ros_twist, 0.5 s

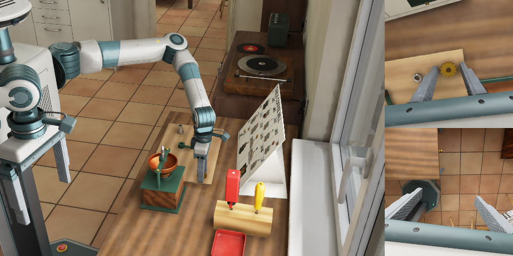R 448 -357 461, 0 0 -100, 0 -100 0, 128. L 551 356 22, 0 0 -100, 17 -99 0, 54. Base. Camera 987 -892 1080, -30 79 -54, 93 36 1

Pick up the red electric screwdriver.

right_twist: {linear: {x: 0.000, y: 0.000, z: 0.000}, angular: {x: 0.00, y: 0.00, z: 0.00}}
right_gripper: {position: 0.128}
left_twist: {linear: {x: 0.003, y: -0.005, z: 0.138}, angular: {x: 0.00, y: 0.00, z: 0.00}}
left_gripper: {position: 0.054}
cmd_vel: {linear: {x: 0.000, y: 0.000}, angular: {z: 0.000}}
